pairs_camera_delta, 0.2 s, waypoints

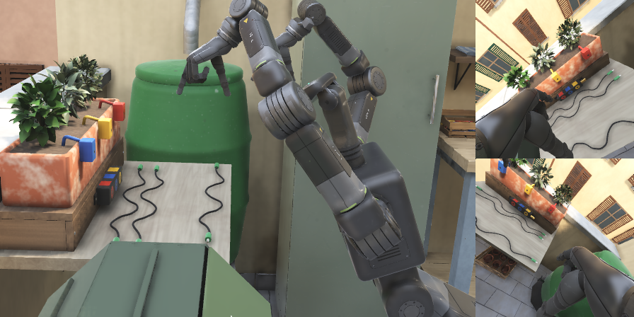R 105 -242 1837, -3 95 30, -100 -3 -1, 72, tips 15 -12 123, 15 105 124, 6 44 74, -10 40 66, -22 39 60. L -85 -166 1507, -3 95 30, 100 3 1, 72, tips 15 12 123, 15 -105 124, 6 -44 74, -10 -40 66, -22 -39 59. Base. Camera 600, 4 -95 -30

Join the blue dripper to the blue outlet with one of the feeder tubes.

R: position x=-5 y=+10 z=+8 rotation rx=-8.0 ry=+3.5 rz=+4.5 grip=-8 thumb thumb_x=+0 thumb_y=+6 thumb_z=+2 index index_x=+0 index_y=-11 index_z=+2 middle middle_x=+0 middle_y=+0 middle_z=+0 ring ring_x=+0 ring_y=+0 ring_z=+0 little little_x=+0 little_y=+0 little_z=+0 | L: position x=-12 y=+9 z=-1 rotation rx=+4.8 ry=+5.5 rz=-0.1 grip=-8 thumb thumb_x=+0 thumb_y=-6 thumb_z=+2 index index_x=+0 index_y=+12 index_z=+2 middle middle_x=+0 middle_y=+0 middle_z=+0 ring ring_x=+0 ring_y=+0 ring_z=+0 little little_x=+0 little_y=+0 little_z=+0 | base forward=+0 left=+0 turn_left=+0.0
